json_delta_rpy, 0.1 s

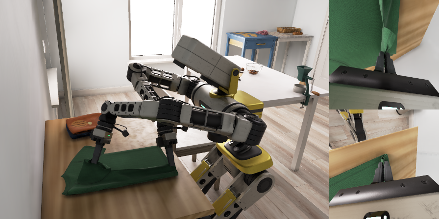R 275 50 42, 0 59 -81, 0 81 59, 4. L 572 -14 77, 40 39 -83, 37 76 54, 5. Base. Camera 659 933 710, -33 -85 -41, -94 35 3

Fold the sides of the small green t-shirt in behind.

{"right": {"position": {"x": 0.7, "y": -1.4, "z": -1.9}, "rotation": {"roll": 0.8, "pitch": 0.0, "yaw": 0.0}, "grip": 0.00}, "left": {"position": {"x": -0.3, "y": -2.8, "z": -6.5}, "rotation": {"roll": 0.5, "pitch": -0.5, "yaw": -1.2}, "grip": 0.06}}
